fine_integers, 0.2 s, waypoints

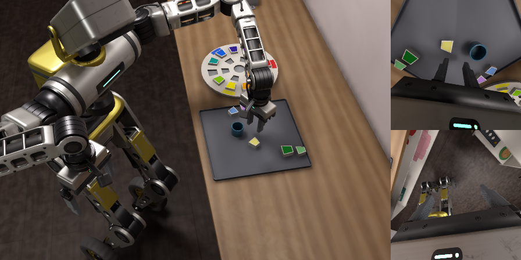R 279 -292 292, 0 0 -100, 0 -100 0, 110. L 450 254 63, -1 0 -100, -96 29 1, 34. Base. Camera 779 -609 1172, -34 52 -78, 85 52 -3
27950,-29154,29234,31408,-28,19,11000,45042,25437,6313,18703,-25199,-61,3426,0,0,0

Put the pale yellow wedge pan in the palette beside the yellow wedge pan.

27928,-29129,29238,31417,-27,9,11000,46695,22570,6089,18769,-25152,-29,3425,-1,-2,-3
